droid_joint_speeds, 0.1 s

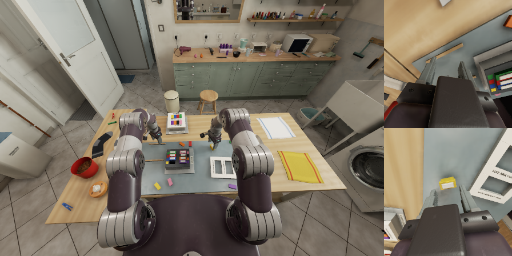R joints -3 51 26 69 0 33 69, 528 -168 79, 0 0 -100, -91 -40 0, 56. L joints 5 67 6 65 -1 42 -43, 574 237 79, -1 1 -100, -62 -78 0, 56. Torso joints 786. Base. Camera 22 -2 858, 65 -2 -76, -3 -100 0

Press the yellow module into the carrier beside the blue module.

[0.00, 0.01, 0.00, -0.01, 0.00, 0.00, 0.00, 0.41, 0.00, 0.00, 0.00, 0.00, 0.00, 0.00, 0.00, 0.41, 0.000, 0.000, 0.000, 0.00]
